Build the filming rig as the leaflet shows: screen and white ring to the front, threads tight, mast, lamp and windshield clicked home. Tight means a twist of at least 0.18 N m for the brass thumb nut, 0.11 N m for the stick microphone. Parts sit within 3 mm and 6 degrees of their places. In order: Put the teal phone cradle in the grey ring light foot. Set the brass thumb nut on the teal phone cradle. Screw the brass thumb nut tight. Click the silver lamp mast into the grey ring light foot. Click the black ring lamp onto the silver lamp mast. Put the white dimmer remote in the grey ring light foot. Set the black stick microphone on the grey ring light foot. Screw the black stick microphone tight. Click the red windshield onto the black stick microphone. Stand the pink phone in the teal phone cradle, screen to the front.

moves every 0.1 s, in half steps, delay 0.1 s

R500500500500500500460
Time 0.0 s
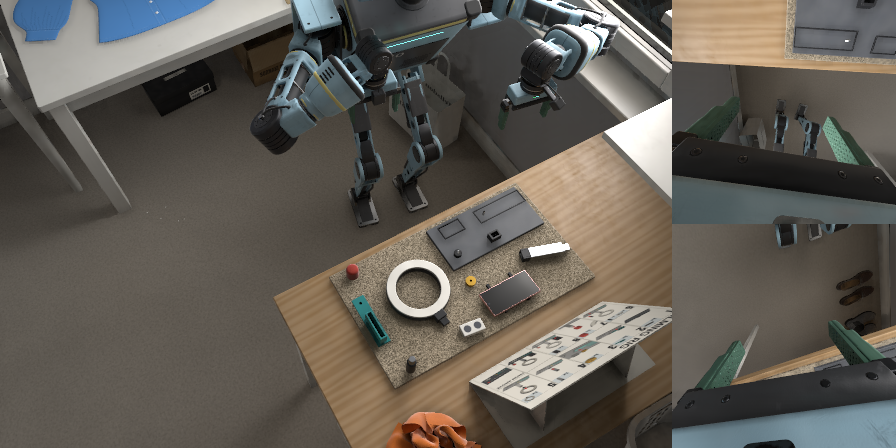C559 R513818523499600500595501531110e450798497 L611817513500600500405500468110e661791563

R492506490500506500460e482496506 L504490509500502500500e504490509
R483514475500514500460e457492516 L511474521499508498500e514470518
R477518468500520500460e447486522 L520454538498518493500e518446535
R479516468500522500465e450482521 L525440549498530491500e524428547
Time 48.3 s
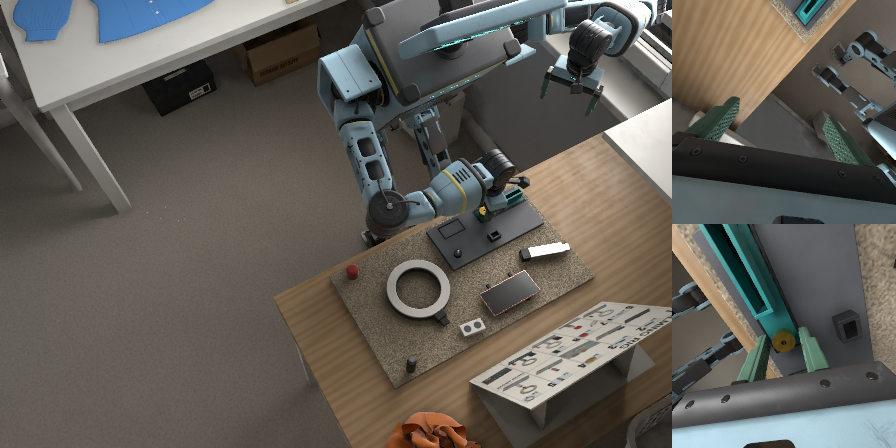C559 R588869472500600500548500412039e519810440 L638809518500600500415500552110e690776571

R500500500500386500500
R500500500500386500500
R500500500500412500461
R500500500500458500500
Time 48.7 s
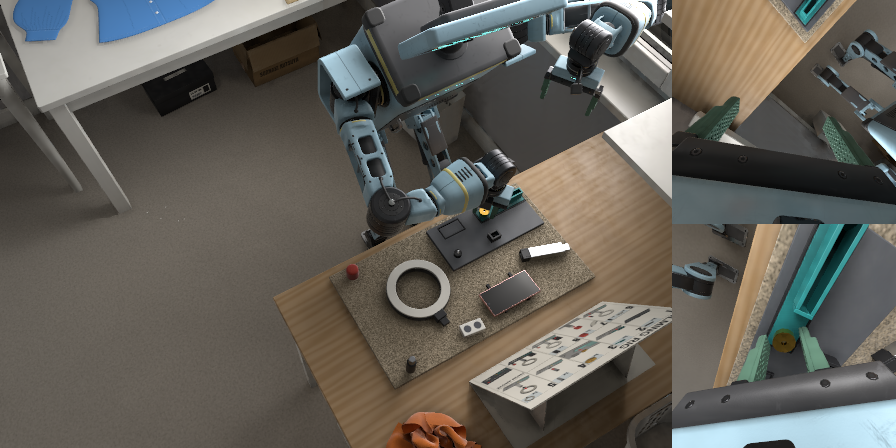C559 R588869472499600500597501478039e519808440 L638808518500600500415500552110e690776571

hold
hold
R500500500500526500500
R500500500502570500500
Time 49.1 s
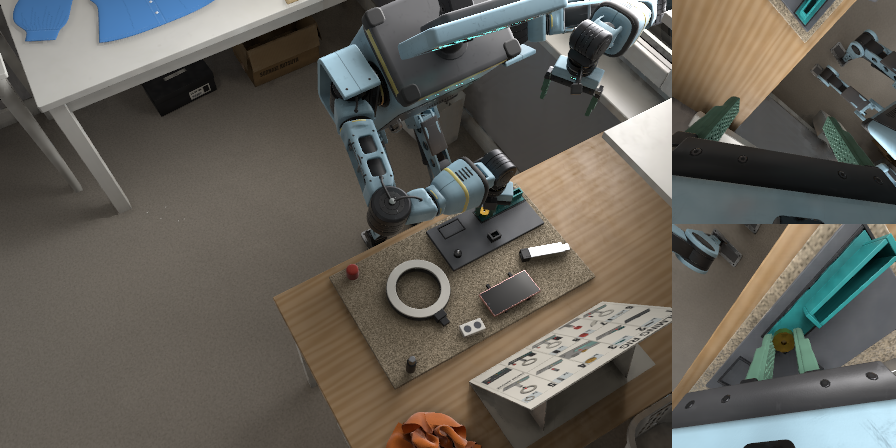C559 R588869472499600500599501485025e519808440 L638808518500600500415500552110e690776571

R500500500500600500500
R500500500500610500500e498508501
R500500500500612500500
R500500500500612500500
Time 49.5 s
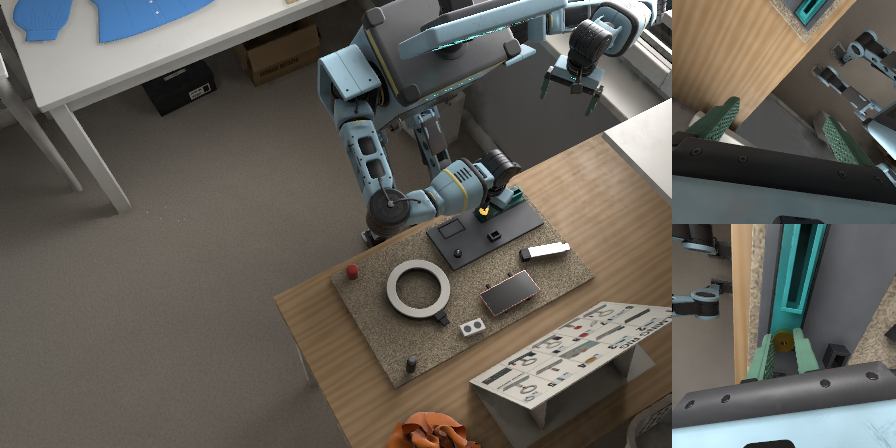C559 R588869473499600500562500422025e519811441 L638808518500600500415500552110e690775571

R500500500500612500500
R500500500500612500500
R500500500500612500500
R500500500500612500500
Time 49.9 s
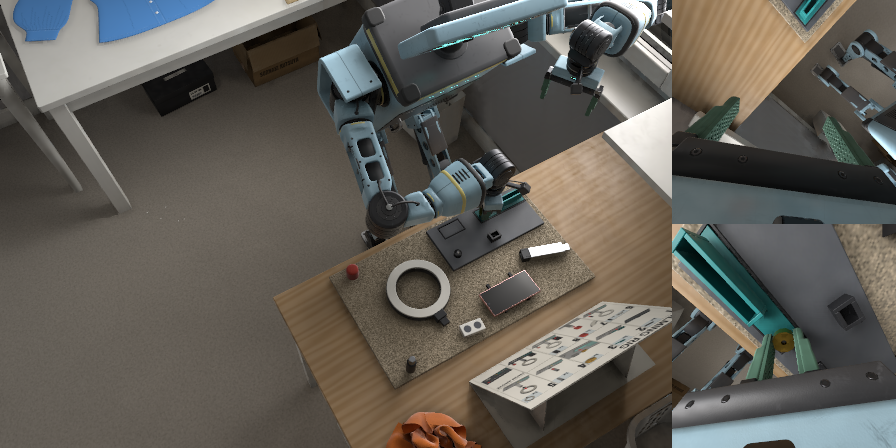C559 R588869473500600500482500402025e518815442 L638808518500600500415500552110e690775571

R500500500500610500500e499514504
R500500500500610500500
R500500498502612500500
R500500498502612500500
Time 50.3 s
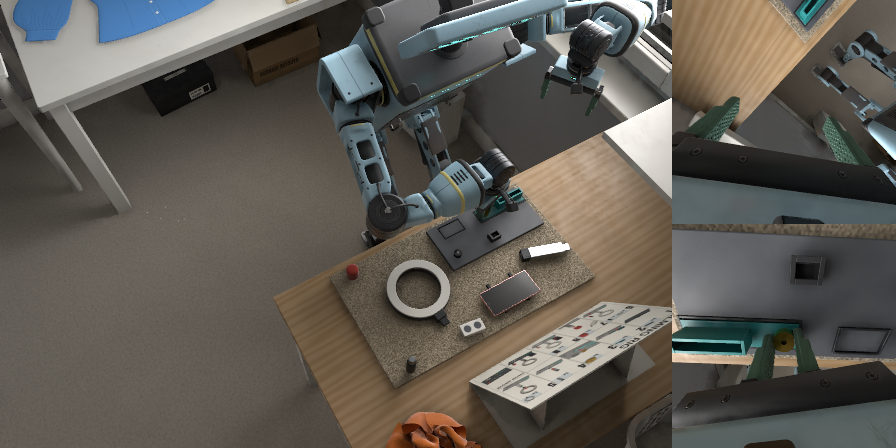C559 R588869473499600499415499448025e518819443 L638808518500600500415500552110e690775571

R500500498500612500500
R500500498500612500500
R500500498500586500500
R500500498500542500500
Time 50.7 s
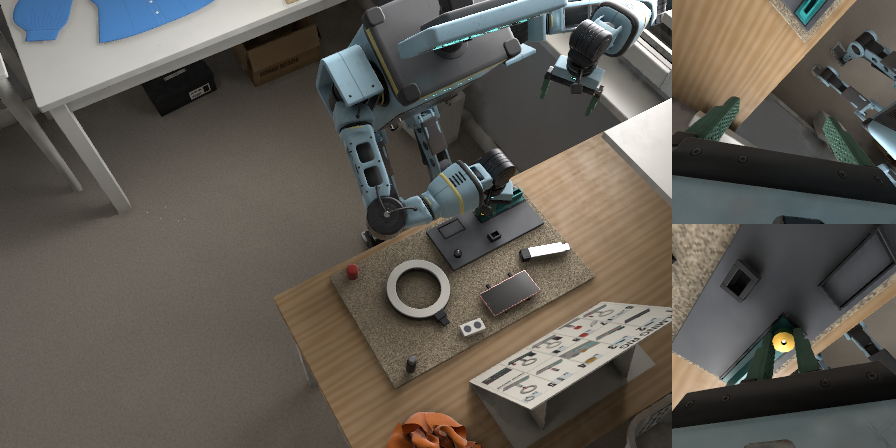C559 R588869473499600499404499528025e518824445 L638808518500600500415500552110e690775571

hold
hold
R500500498500526500500e500498498
R500500498500554500500
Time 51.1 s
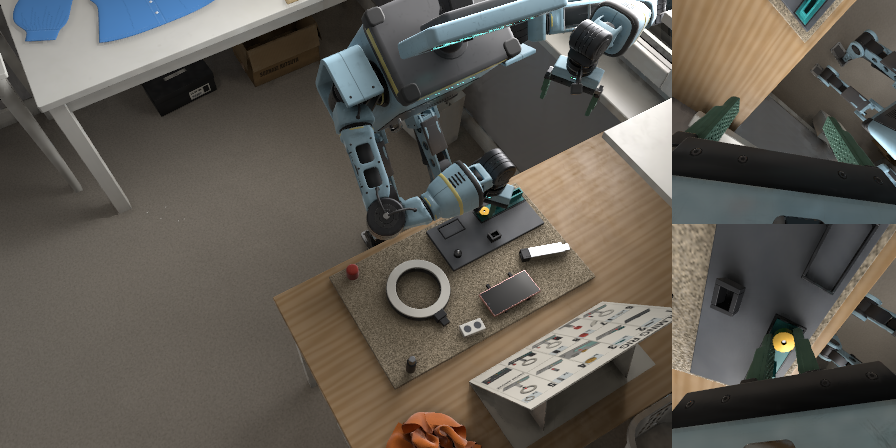C559 R588869473499600499408500540025e518825445 L638808518500600500415500552110e690776571

R500500498500564500500
R500500498500560500500
R500500498500538500500
R500500498500516500500
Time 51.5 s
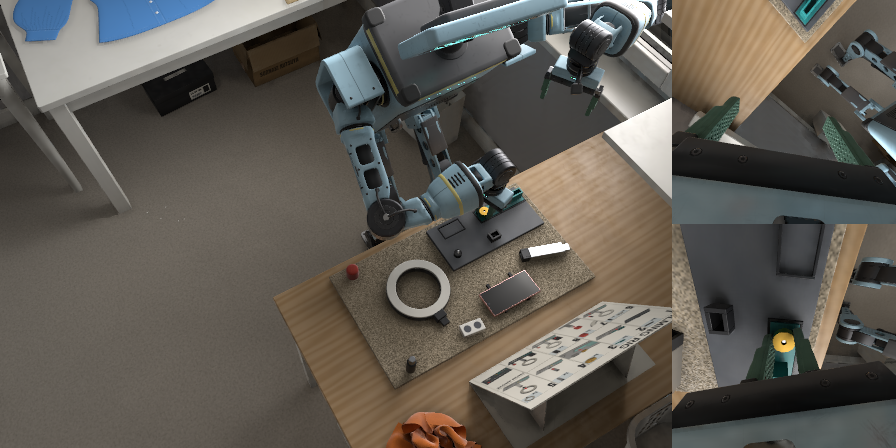C559 R588869473499600499432500574025e518827446 L638808518500600500415500552110e690776571

hold
hold
R500500498500504500514
R500500498500504500511
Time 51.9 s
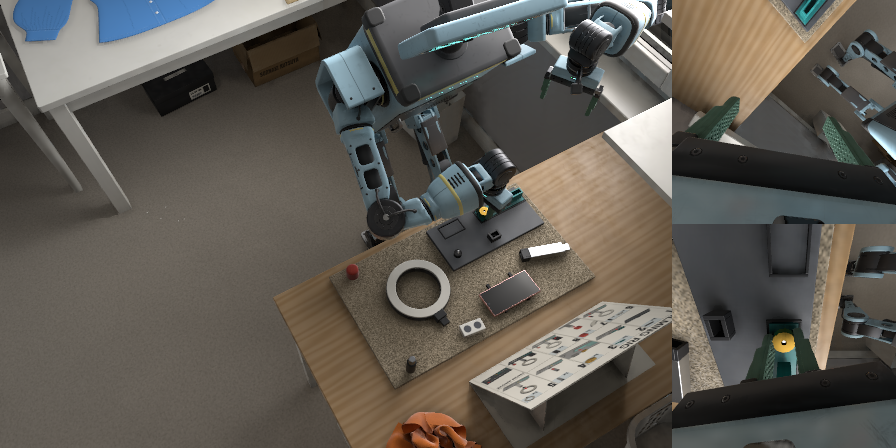C559 R588869473499600499435500576031e518827446 L638808518500600500415500552110e690776571

hold
hold
R500500502
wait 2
R500478500
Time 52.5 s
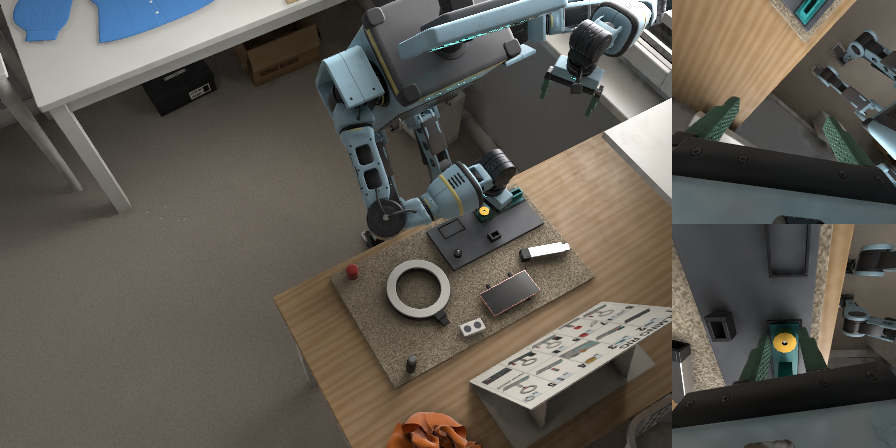C559 R588869473499600499436500577036e518827446 L638808518500600500415500552110e690776571

R503456497500500498508
R522454478505504489500
R540468460509510480500
R552490447513518470500
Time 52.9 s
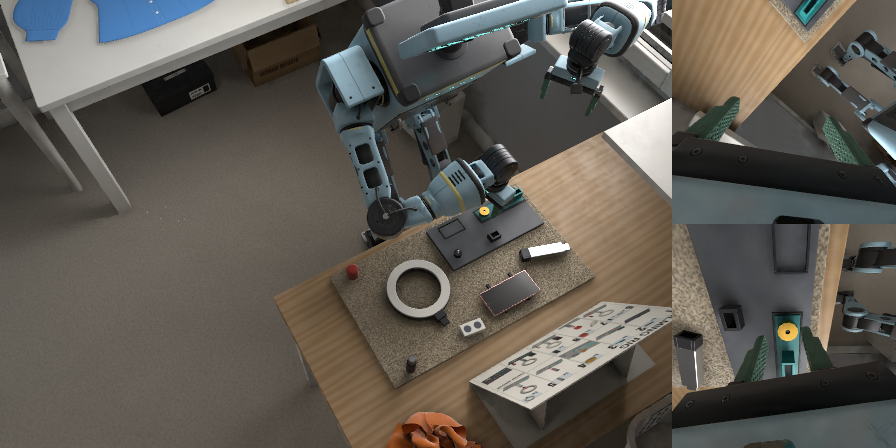C559 R592861470505600502438502578044e518824444 L638808518500600500415500552110e690776571

R555506441517524463500
R553510441520528460500
R549508440520530458500
R544502438520530458500
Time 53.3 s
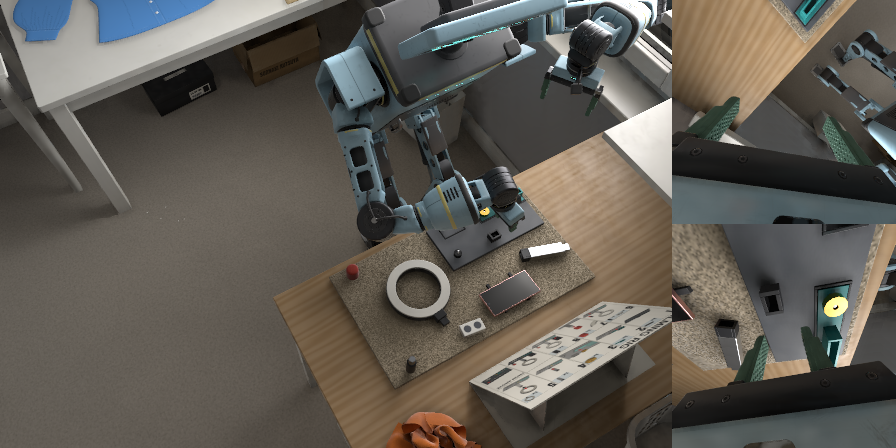C559 R603862457533594512454505589044e510831446 L638808518500600500415500552110e690776571

R538496435518532459500e460530511
R536494437518530461500
R532498444515526464500
R530510468510518476500
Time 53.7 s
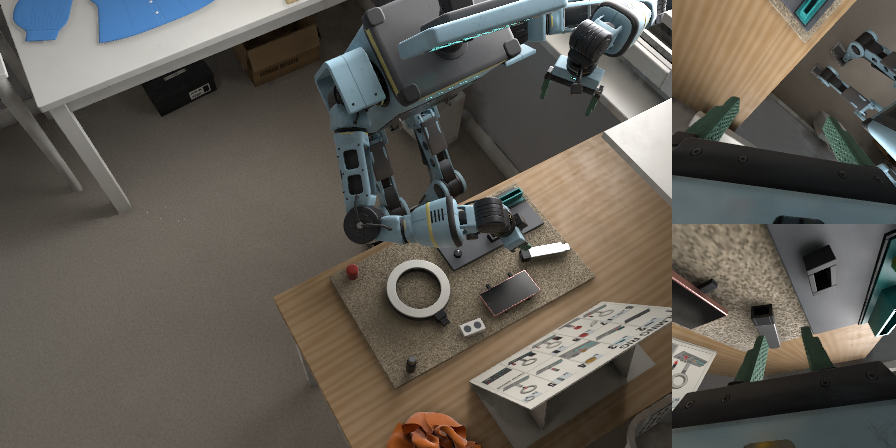C559 R612861444561578513476502597044e504838449 L638808518500600500415500552110e690775571

R529520491505512487500
R520514501502506492500
hold
R500500500500500500500
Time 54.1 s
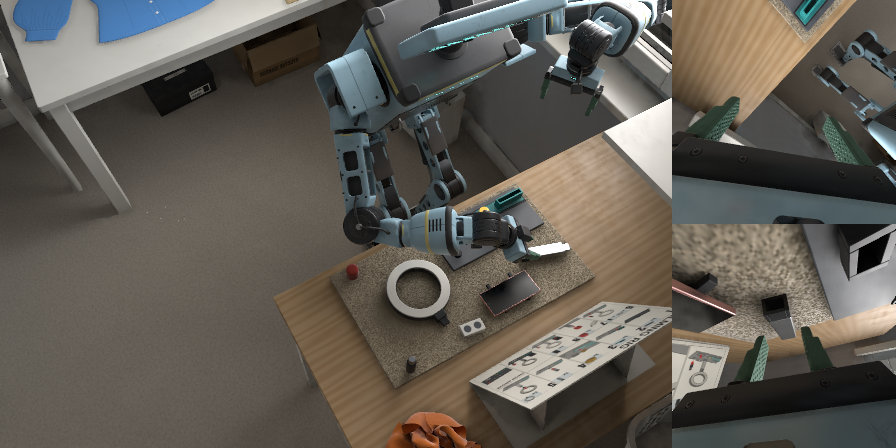C559 R617864441569571511484500599044e505841451 L638809518500600500415500552110e690775571

hold
R500502500
R508512500
R516522502
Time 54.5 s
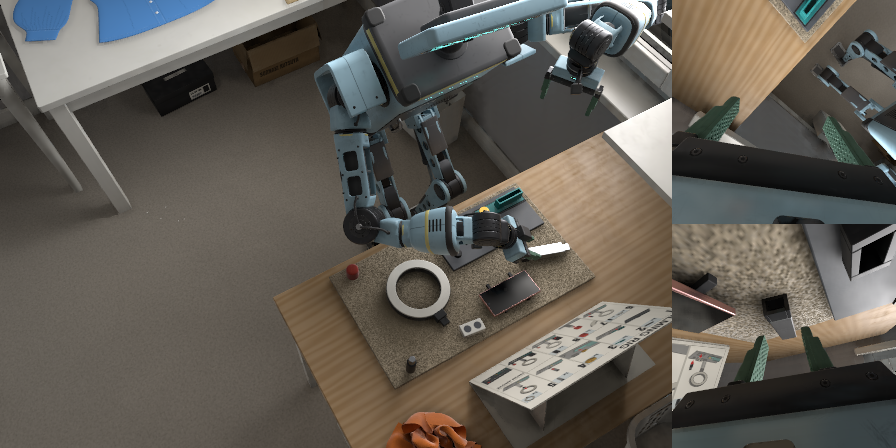C559 R617865441569572511484500599044e506841451 L638808518500600500415500552110e690775571

R523528506
R529530507
R526526504
R520520503
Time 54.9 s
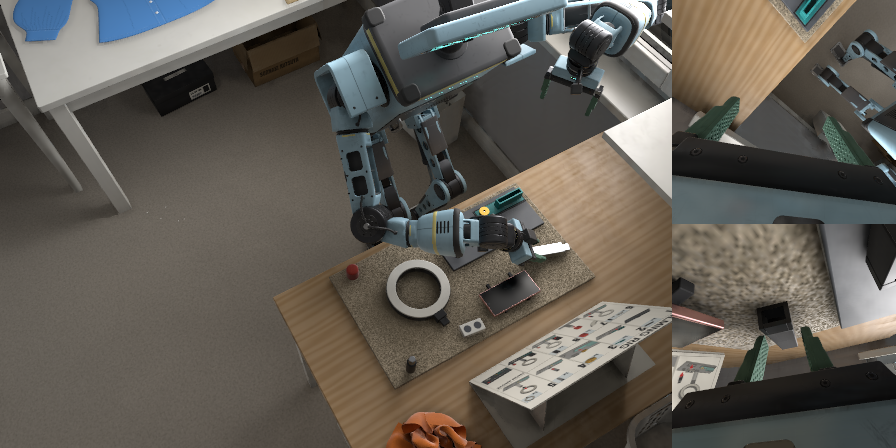C559 R623871442569572511484500599044e511843453 L638808518500600500415500552110e690775571

R510512502
hold
hold
R500500500500500500460
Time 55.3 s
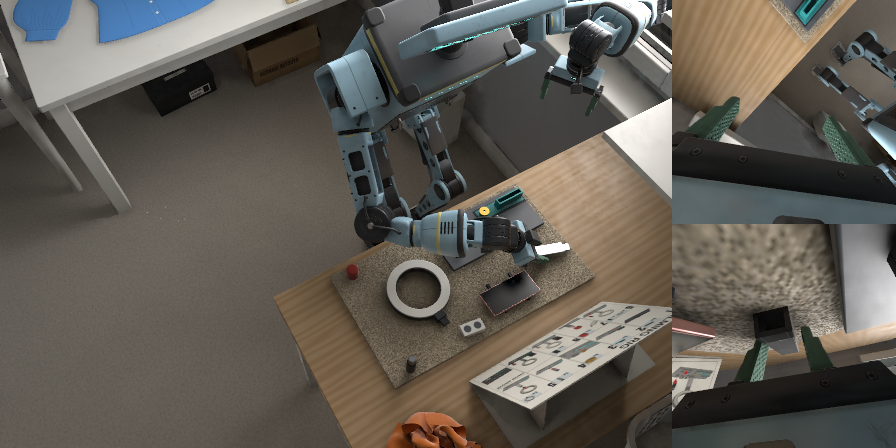C559 R624873443569572511484500599044e512844454 L638808518500600500415500552110e690775571

R500500500500500500460
R500500500500500500460
hold
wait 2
R500478500498498501500
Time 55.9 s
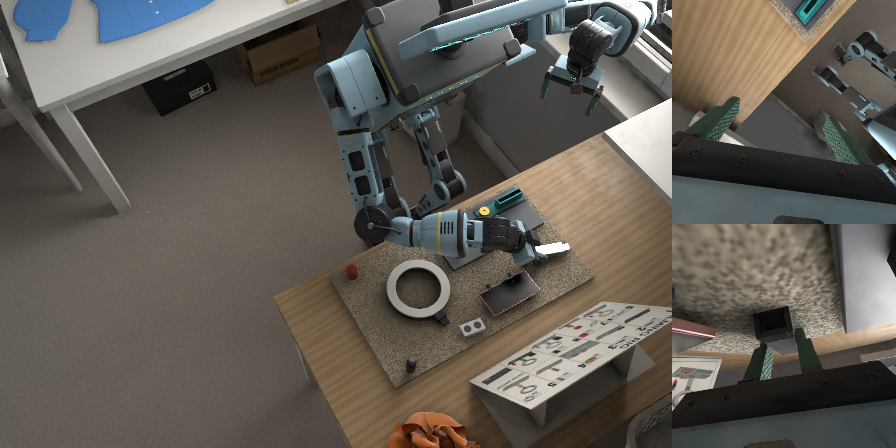C559 R624873443569571511484500599029e512844454 L638808518500600500415500552110e690775571

R498456500494496501500
R494446501475486502500
R487446503454476503500
R478452507441468506500
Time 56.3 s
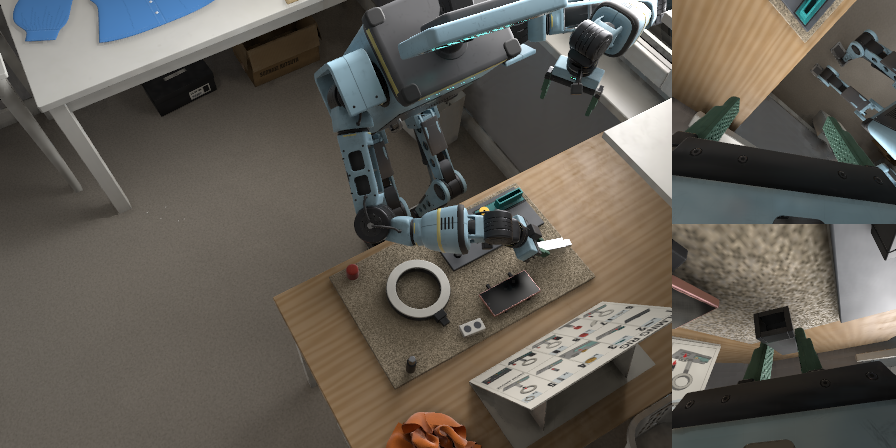C559 R623864443567574506476514596029e512838450 L638808518500600500415500552110e690775571

R469460511434464511500e480456473
R466466514433462515500e482452473
R464470514436462518500e487454476
R464474514437462522500e493454478
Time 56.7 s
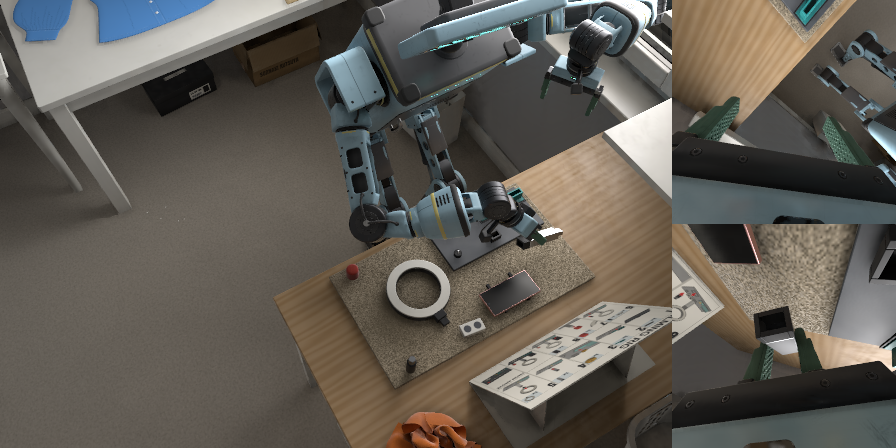C559 R616855445562578487449552568029e508828444 L638808518500600500415500552110e690775571

R464474514438460526500e501450480
R464474514439460531500e507446481
R464472514441460533500e510442484
R464472514444460536500e515442487
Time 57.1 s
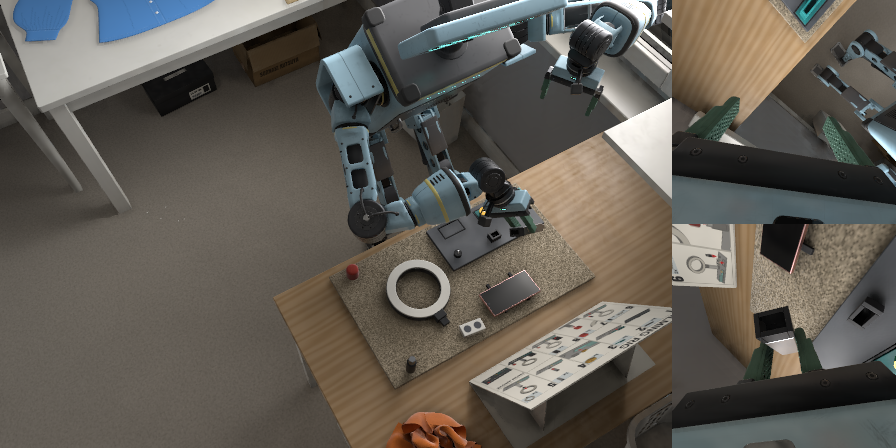C559 R608849448553578467423560520029e508817440 L638808518500600500415500552110e690775571

R463472516445462540500e521438489
R461474517448464543500e525436492
R459474517450464544500e526438496
R459488517457468543500e523446497
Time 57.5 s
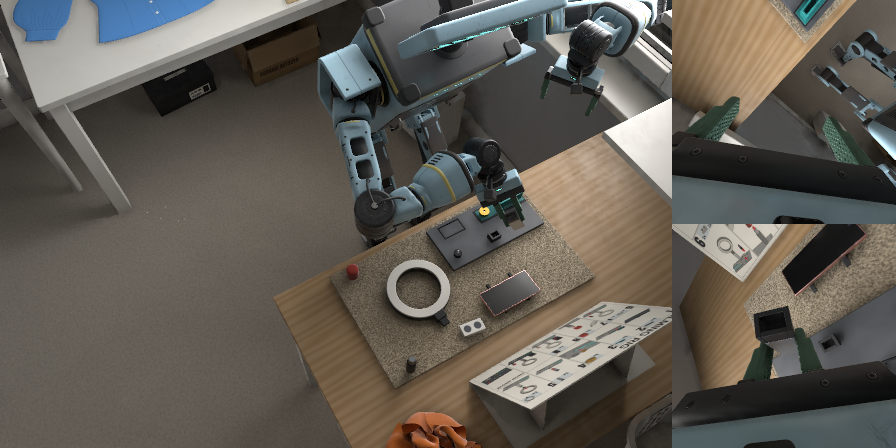C559 R600842451541575449409532475029e513803438 L638808518500600500415500552110e690775571

R463504516464472541500e524464502
R479520509477482529500e520486503
R493528502488490516500
R498520500
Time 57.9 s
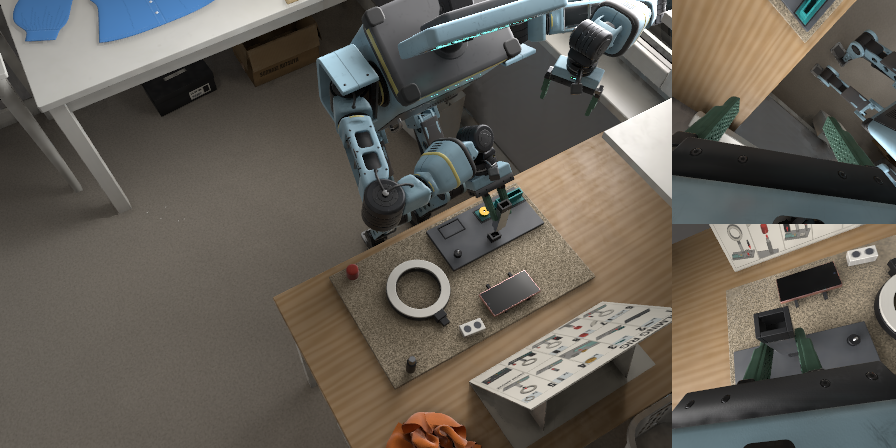C559 R593844454533571438411500454029e517799439 L638808518500600500415500552110e690775571

hold
hold
hold
R502500500
R502504499
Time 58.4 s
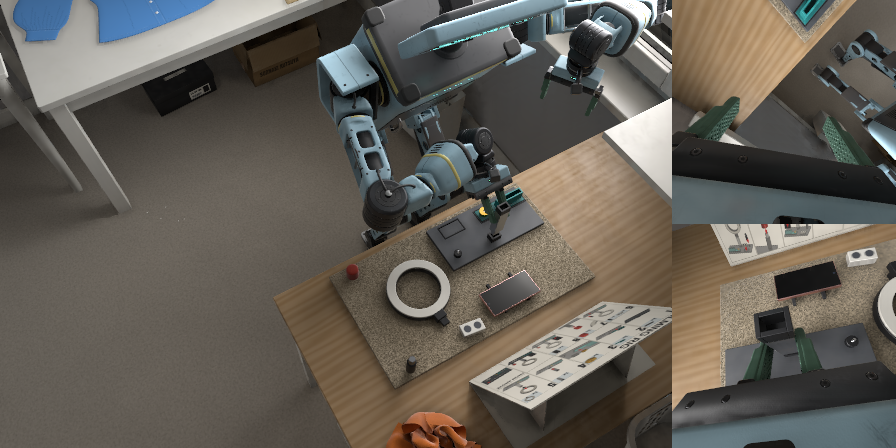C559 R593846454532571438412499453029e517799439 L638808518500600500415500552110e690775571

R502506499
R500506500
R500508502
R500510500
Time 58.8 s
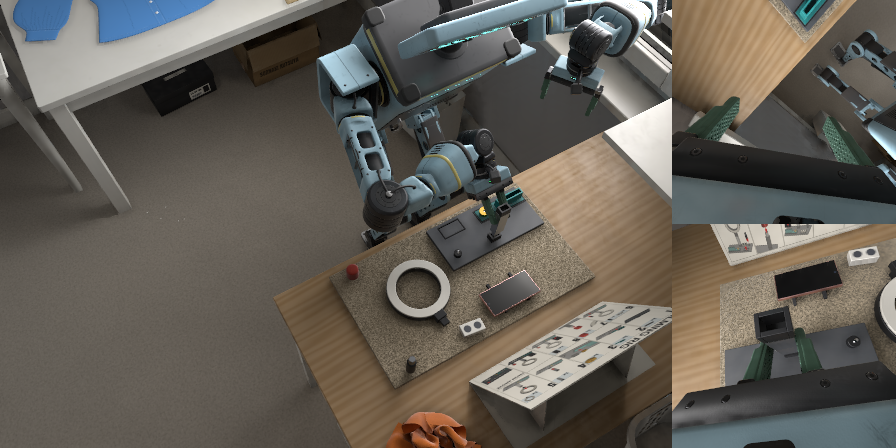C559 R594847453532571438412499453029e517800439 L638808518500600500415500552110e690775571

R500512500500502500500
R500512500
R500510500
R500510500
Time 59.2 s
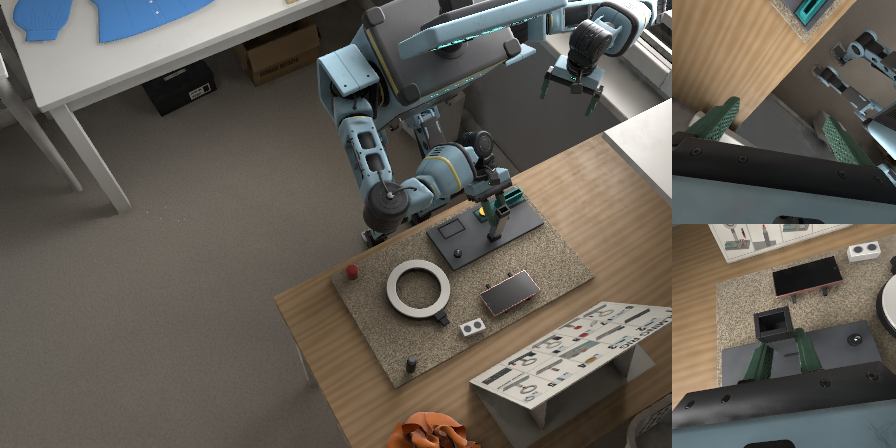C559 R593850453532571437411499454029e517802439 L638808518500600500415500552110e690775571

R500510500
R500510500
R500512502
R500512502
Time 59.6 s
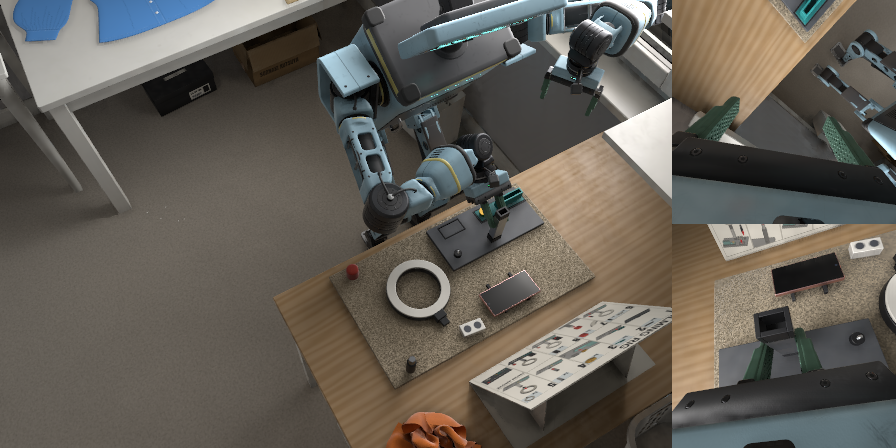C559 R593852453532571437411499454029e517803439 L638808518500600500415500552110e690775571

R500500500500500500500
hold
hold
hold
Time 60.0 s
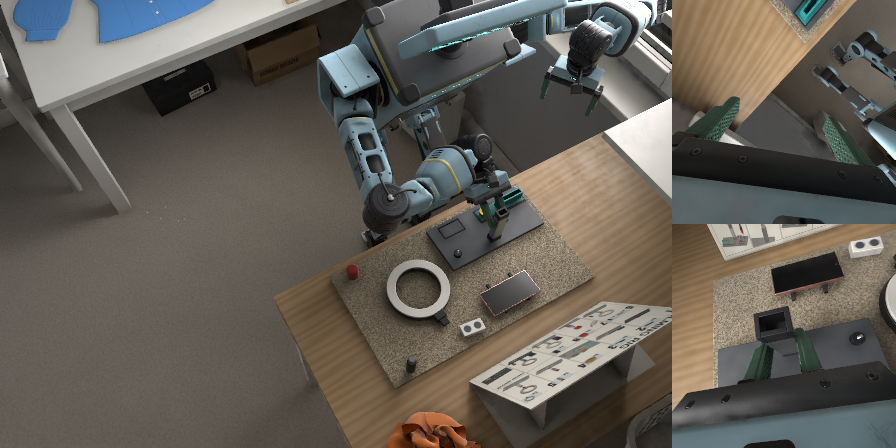C559 R593852453532571437411499454029e517803439 L638808518500600500415500552110e690775571

hold
hold
R502500500500500500515
R502500500500500500511
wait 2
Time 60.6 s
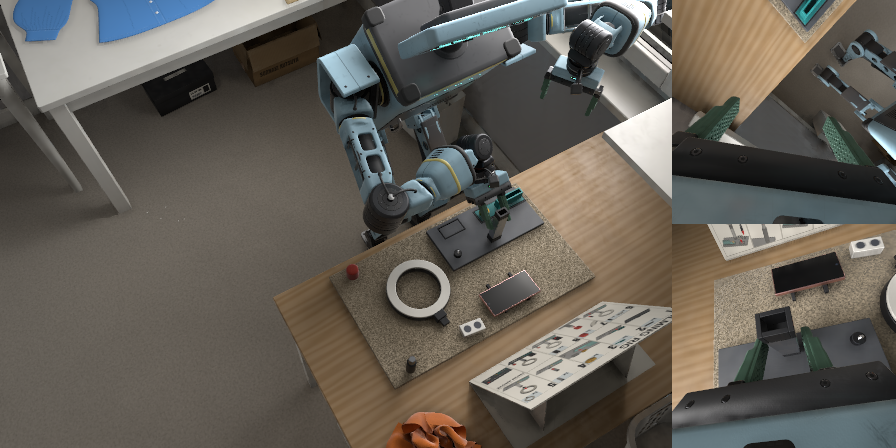C559 R594852453532571437411499454040e518803439 L638808518500600500415500552110e690775571

hold
hold
R490482516e506476499
R481462528502500499500e506456499
R471442526505504495500e491454496
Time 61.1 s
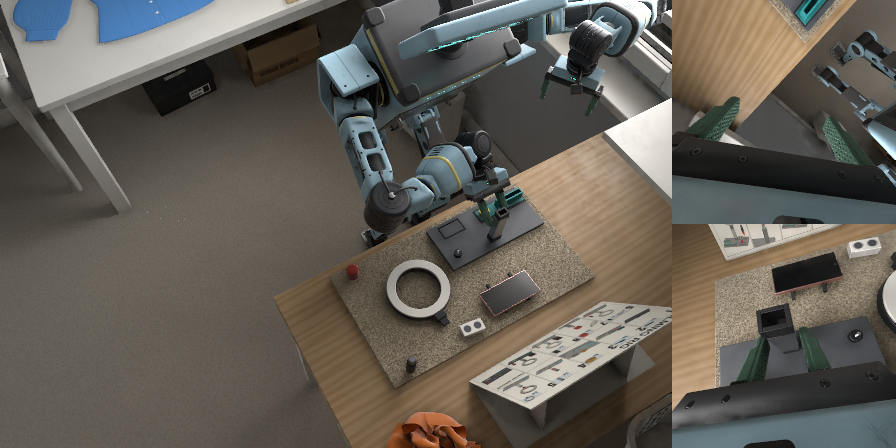C559 R592848456532571437411500454040e518799439 L638808518500600500415500552110e690775571

R464430512511510488500e467462492
R454428485521516482500
R450432459528522476500
R447440446531528473500
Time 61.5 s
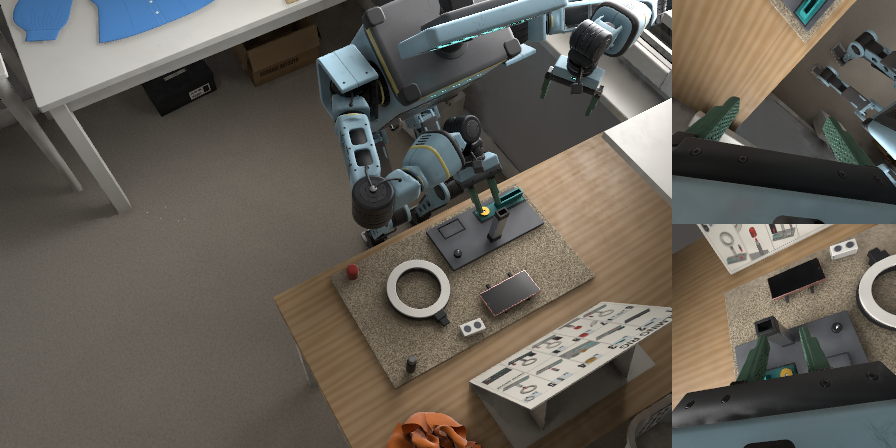C559 R582833454535575444408518466040e503793436 L638808518500600500415500552110e690775571

R449448440533530473500
R451458437535530473500
R452468435537532474500
R455484432539534474500
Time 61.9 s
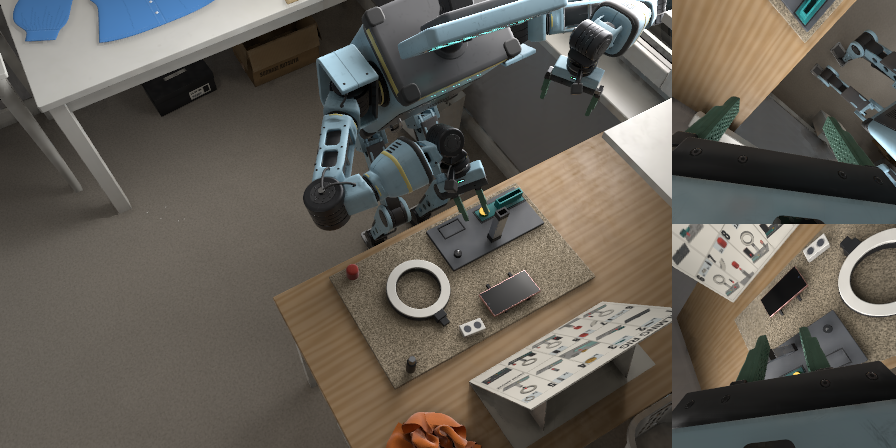C559 R571823441540581457409542496040e479794438 L638808518500600500415500552110e690775571

R458498428541536477500
R462512427542536479500
R464526428542538481500
R465538432541538483500
